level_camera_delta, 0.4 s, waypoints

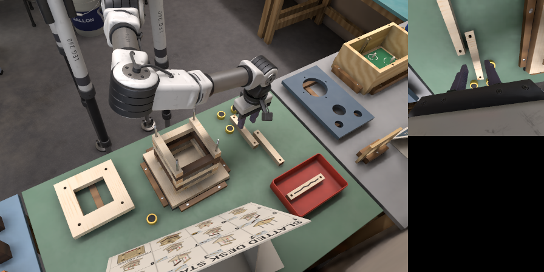R 187 773 583, 0 100 0, -85 0 -52, 38. Base. Camera 841, 5 83 56, 100 -6 0

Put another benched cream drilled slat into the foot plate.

R500552502501501501500 B500500500
